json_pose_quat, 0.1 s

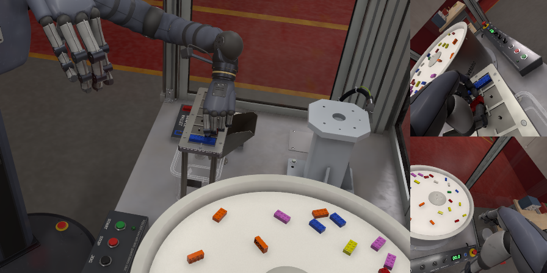R 610 -12 1379, 0 0 -100, 100 0 0, 96, tips 15 -12 123, 21 106 124, 4 106 125, -13 107 122, -28 104 102. L 480 394 972, 4 -5 -100, -60 80 -7, 6, tips 18 -32 107, 18 -64 108, 6 -43 74, -10 -40 66, -21 -39 60. Base. Camera 1146 -297 1721, -55 56 -62, 68 73 6
{"right": {"position": [0.610, -0.012, 1.379], "rotation": [0.000, -0.707, -0.707, 0.000], "gripper": 0.096, "thumb": [0.015, -0.012, 0.123], "index": [0.021, 0.106, 0.124], "middle": [0.004, 0.106, 0.125], "ring": [-0.013, 0.107, 0.122], "little": [-0.028, 0.104, 0.102]}, "left": {"position": [0.480, 0.394, 0.972], "rotation": [0.012, -0.317, 0.948, -0.032], "gripper": 0.006, "thumb": [0.018, -0.032, 0.107], "index": [0.018, -0.064, 0.108], "middle": [0.006, -0.043, 0.074], "ring": [-0.010, -0.040, 0.066], "little": [-0.021, -0.039, 0.060]}, "base": [0.000, 0.000, 0.000]}

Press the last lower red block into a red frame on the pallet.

{"right": {"position": [0.611, -0.011, 1.379]}, "left": {"position": [0.479, 0.395, 0.968], "rotation": [0.009, -0.317, 0.948, -0.027], "gripper": 0.007, "thumb": [0.018, -0.029, 0.106], "index": [0.018, -0.060, 0.108], "ring": [-0.010, -0.040, 0.065]}}
